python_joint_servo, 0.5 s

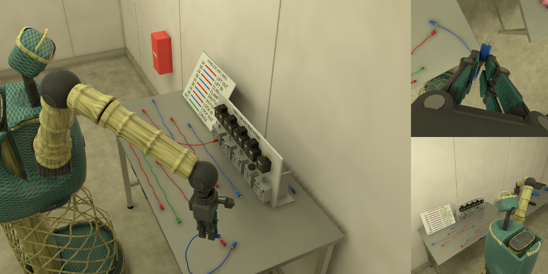R joints 171 24 -45 91 -13 -60 -2, 494 -846 341, 5 -5 -100, -66 -75 1, 13. Torso joints 608. Base. Camera 180 -1623 1368, 29 73 -61, 93 -37 0
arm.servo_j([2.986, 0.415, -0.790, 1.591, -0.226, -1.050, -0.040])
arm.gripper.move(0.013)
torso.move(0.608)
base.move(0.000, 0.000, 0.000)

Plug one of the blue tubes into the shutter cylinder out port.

arm.servo_j([2.806, 0.174, -0.815, 1.817, 0.157, -0.892, -0.349])
arm.gripper.move(0.000)
